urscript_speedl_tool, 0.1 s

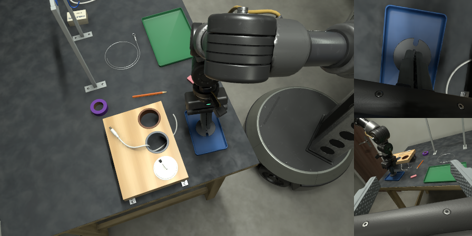R 311 551 885, -75 7 -65, -64 14 75, 110. L 68 798 345, 5 94 -33, -99 0 -15, 2. Camera 843, -2 91 42, 100 2 0

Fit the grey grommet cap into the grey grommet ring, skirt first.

speedl(in_tool([0.000, 0.000, 0.000, 0.00, 0.00, 0.00]), a=5) # right
rq_move(0) # right
speedl(in_tool([0.049, 0.031, -0.095, -0.23, 0.00, 0.66]), a=5) # left
rq_move(255) # left
